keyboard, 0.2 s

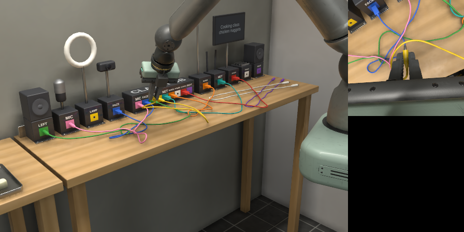R -75 374 1190, -25 88 42, 95 13 29, 9. Camera 497, -1 35 94, 100 3 0

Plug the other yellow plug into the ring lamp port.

> a48 r1 w6 q4 j1 x4
